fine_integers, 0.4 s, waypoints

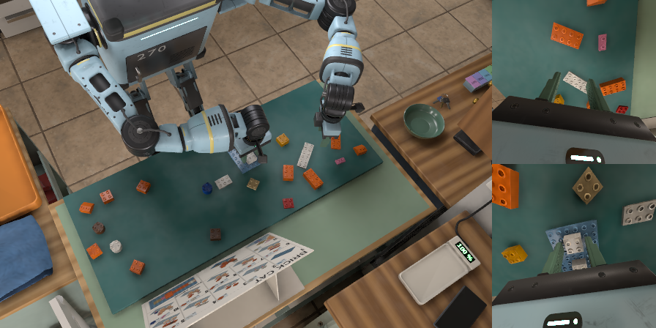R 456 97 844, -3 1 -100, 3 -100 -1, 41. L 532 320 895, -1 0 -100, 87 -50 -1, 49. Base. Camera 981 -294 2019, -38 27 -88, 51 86 4
45579,9726,84363,-31268,-415,399,4133,53206,31950,89470,-27158,-15677,84,4932,0,0,0

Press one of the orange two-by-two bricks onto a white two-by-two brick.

45237,7899,86606,-31262,-826,409,4933,53213,31965,89401,-27152,-15675,97,4932,8,-10,-3
